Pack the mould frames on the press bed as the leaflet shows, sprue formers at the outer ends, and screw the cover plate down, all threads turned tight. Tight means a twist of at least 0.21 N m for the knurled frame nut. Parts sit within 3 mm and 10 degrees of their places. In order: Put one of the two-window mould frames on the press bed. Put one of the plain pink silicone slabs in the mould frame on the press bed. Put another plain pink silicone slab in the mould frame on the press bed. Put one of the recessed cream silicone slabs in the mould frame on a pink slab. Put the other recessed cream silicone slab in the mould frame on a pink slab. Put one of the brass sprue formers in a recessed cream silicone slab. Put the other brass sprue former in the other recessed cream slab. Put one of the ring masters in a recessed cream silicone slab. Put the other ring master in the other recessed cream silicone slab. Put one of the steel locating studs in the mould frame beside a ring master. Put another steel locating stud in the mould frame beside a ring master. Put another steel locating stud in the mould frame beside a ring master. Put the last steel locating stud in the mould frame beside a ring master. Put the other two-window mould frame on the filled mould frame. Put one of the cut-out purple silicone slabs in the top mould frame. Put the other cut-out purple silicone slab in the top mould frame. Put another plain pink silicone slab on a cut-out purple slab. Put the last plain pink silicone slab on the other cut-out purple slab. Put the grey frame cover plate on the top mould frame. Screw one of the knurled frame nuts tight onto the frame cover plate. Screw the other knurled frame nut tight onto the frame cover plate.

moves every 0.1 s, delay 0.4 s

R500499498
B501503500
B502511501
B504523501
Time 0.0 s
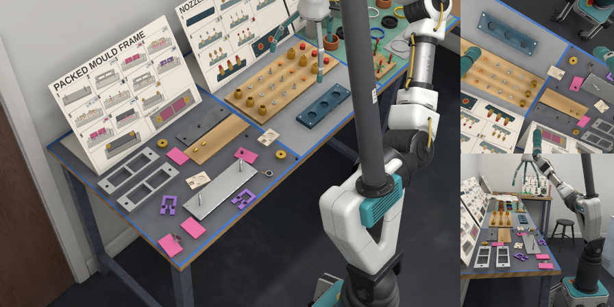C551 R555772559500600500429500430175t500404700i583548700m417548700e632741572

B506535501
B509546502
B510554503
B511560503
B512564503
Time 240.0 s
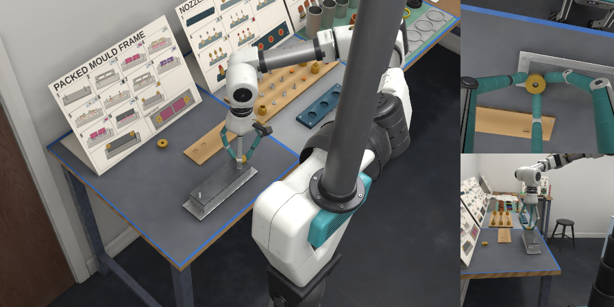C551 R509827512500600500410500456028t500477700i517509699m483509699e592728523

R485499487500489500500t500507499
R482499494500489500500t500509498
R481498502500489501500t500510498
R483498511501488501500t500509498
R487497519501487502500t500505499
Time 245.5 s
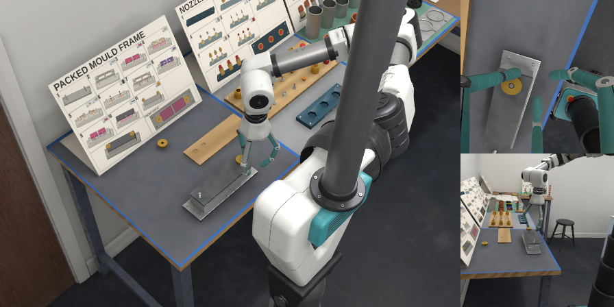C551 R519828508500600501556501417045t500467700i524513699m476513699e599723523

R488499511500489500500t500492502
R494499516500490501500t500492501
R499499518500490501500t500493501
R504499519501490500500t500492501
R510500517501490500500t500496501
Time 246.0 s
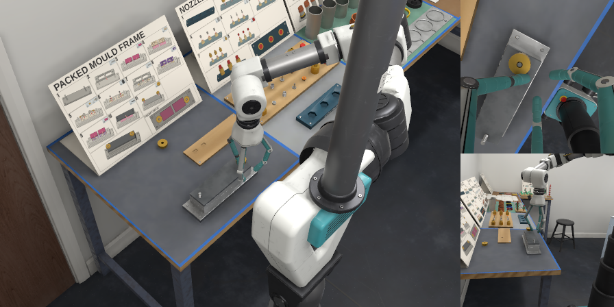C551 R512828503500600500570500428036t500480698i524513699m476513699e593725524

R514500512500489500500
R516499507500489500500
R515499503500490500500t500503500
R511499500t500505499
R506499498500497500500t500506499
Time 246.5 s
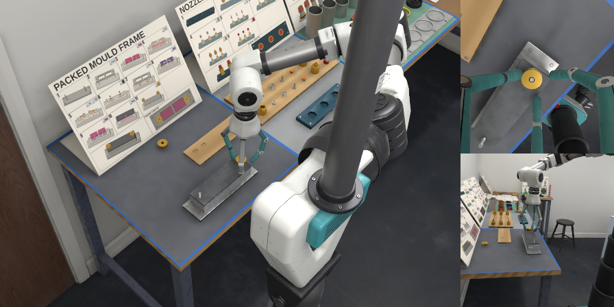C551 R511828510500600500579500439044t500469700i524513699m476513699e594724524

Rt500507499
Rt500507499
Rt500507499
Rt500507499
R501498495500498500500t500507499
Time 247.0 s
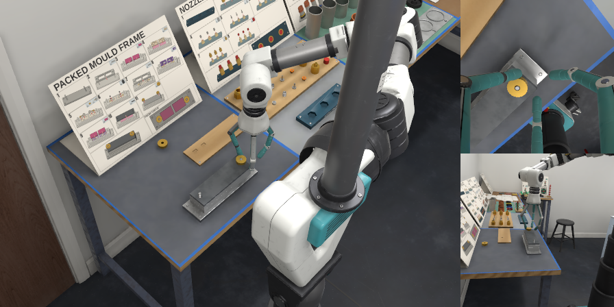C551 R517828513499600500587500450045t500467700i524513699m476513699e599723523

R505498492500495500500
R508498488500492500500t500506498
R507499483500490500500t500506498
R502498480500489500500
R495498478499488500500e494499502
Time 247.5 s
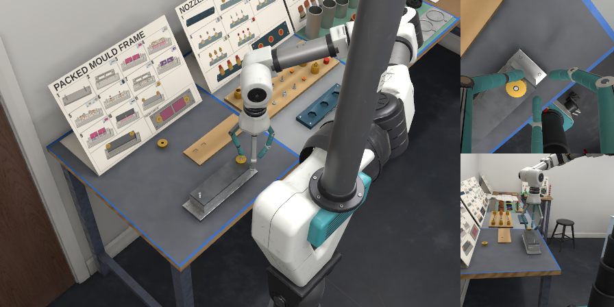C551 R518828513500600500587500451042t500471700i524513699m476513699e599723522

R488497483500488500500t500497501
R484498492500488500500t500495501
R482499498500488500500t500492502
R483499506500489500500t500490502
R485499512500489500500t500488502
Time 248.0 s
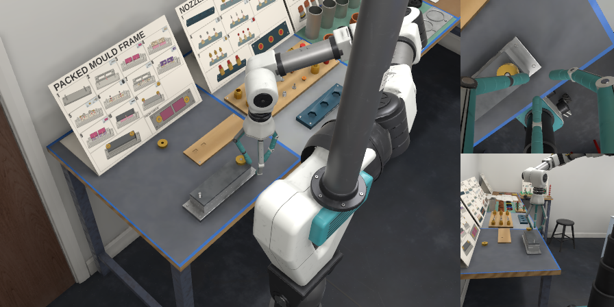C551 R520828508500600500593500462036t500480698i524513699m476513699e601722522

R490499516500490501500t500490502
R495499518501490501500t500493502
R501499518501490500500
R505499515501490500500
R509499512500489500500t500503499
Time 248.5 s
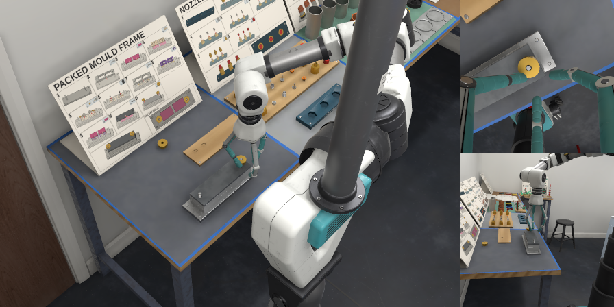C551 R514828507500600500598499479040t500475699i524513699m476513699e594723524

R513498509500489500500t500505499
R516498504500489500500t500506499
R516499498500490500500t500507499
R515499491500490500500t500508498
R511499484500489500500t500509498
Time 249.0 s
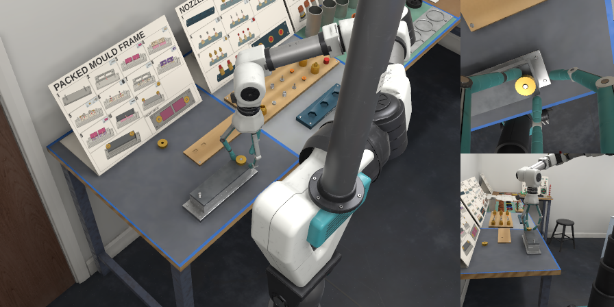C551 R514828515500600500600500495045t500467701i524513699m476513699e596722524

R506499478499488499500t500507498
R499498474499487499500t500504499
R490497481500488500500t500497501
R484499489500488500500t500495502
R481499496500488500500t500491502
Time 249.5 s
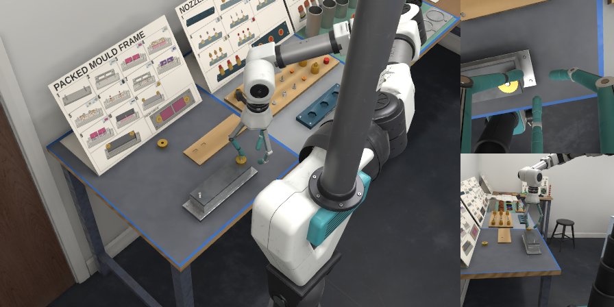C551 R520828518499600501600501509041t500473699i524513699m476513699e601720522

R480499501500489501500t500486503
R480498507500489501500t500481504
R478498510500491502500t500477505
R475498509501494502500t500472506
R473498507t500467506
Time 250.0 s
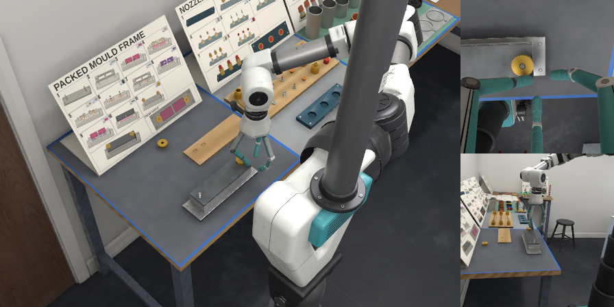C551 R518829511501600500596499526032t500487696i524513699m476513699e598722523

R475498508t500464506
Rt500463506
Rt500462507
R480498509
hold
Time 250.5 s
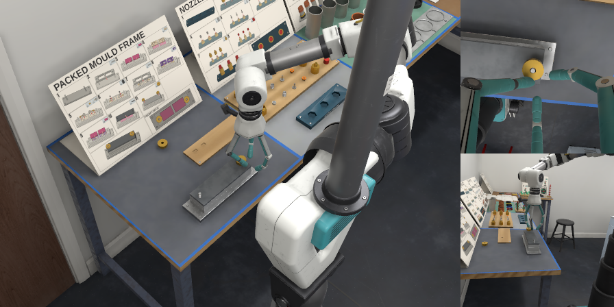C551 R515829510502600499592499539031t500488695i524513699m476513699e593723524

hold
hold
hold
hold
hold
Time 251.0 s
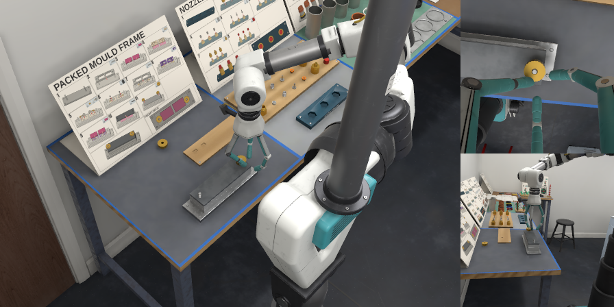C551 R515829510502600499592499539030t500489695i524513699m476513699e593723524

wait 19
R487498507
R495498506e509493499
R501498504e513494497
R505499501e515495496
R506500499e515496496
R505500496e511499496
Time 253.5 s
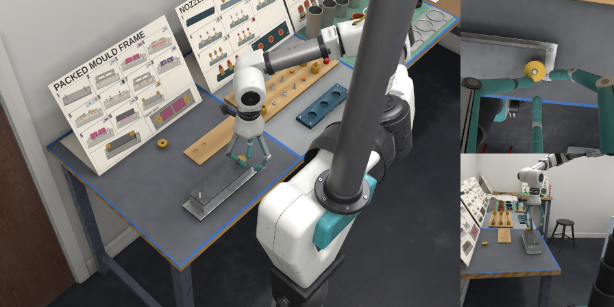C551 R515829510502600499592499539031t500488696i524513699m476513699e593723524

R503500494t500507499e504500498
R498499492t500515498
R491499494t500517498
R486499497t500510498
R484499501t500505499
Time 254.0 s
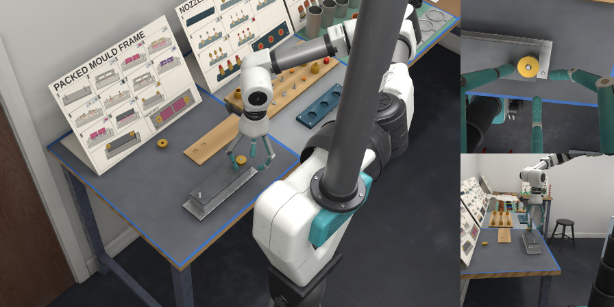C551 R517828511499600500592501538054t500453702i524513699m476513699e598721523

R484499504t500502500
R486498508
R487499509
R492499507
R496499502
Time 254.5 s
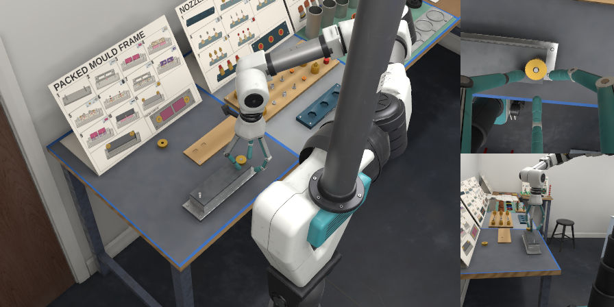C551 R514829509500600500593500538042t500472699i524513699m476513699e595722524

hold
hold
hold
hold
Rt500505500i496498500m504498500
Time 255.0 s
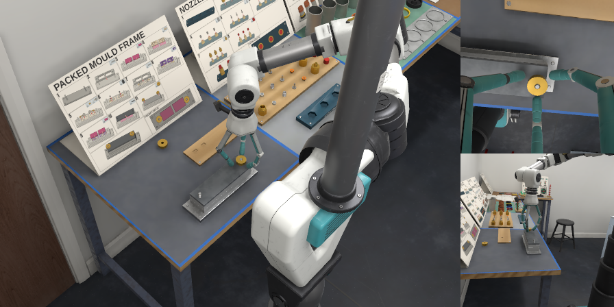C551 R510829513500600500593500538041t500473699i524513699m476513699e591723525

hold
Rt500505500i496498500m504498500
Rt500505500i496498500m504498500
Rt500505500i496498500m504498500
Rt500505500i496498500m504498500
Rt500501500i499500500m501500500
R500499499t500512495i485491494m515491494
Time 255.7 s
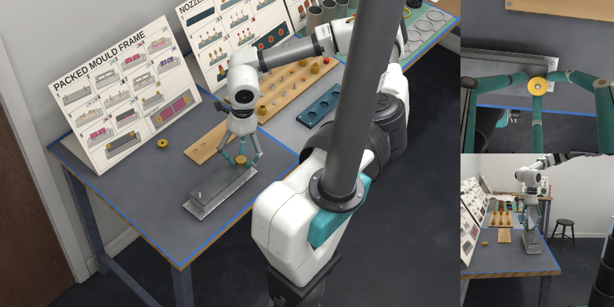C551 R509829513500600500593500538032t500478699i520511699m480511699e591723525

Rt500524490i470483486m530482486
Rt500532486i460477479m540477479
R500498499500503500500
R500498499500509500500i462477480
R500498499500515500500
R500498499500518500500
R500498499500519500500i460479480m537475480
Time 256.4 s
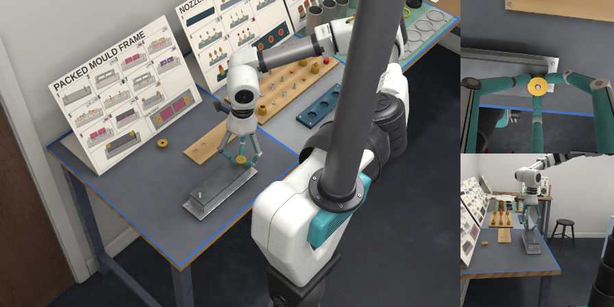C551 R509829513500600500593500538022t500484698i516509699m484509699e591723525

R500498500500519500500
R500498500500520500500i458483480m534473480
R500498500501520500500i457485480m533471481
R500498500501520500500i456487480m531470481
R501498501501520500500i454489480m529468481
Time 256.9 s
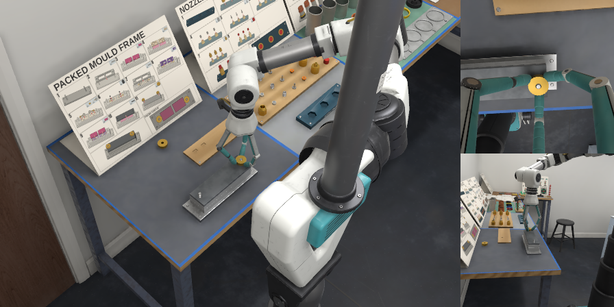C551 R509829512500600500598500519022t500484698i518506699m487512699e591723525

R501498501500520500500m527466481
R501498499500519500500i455492480m529463479e502498500
R500498498500519500500i456495481m529461479
R500498497500519500500i456497481m527459479
R500498497500517500500t501530488i456499481m526457479
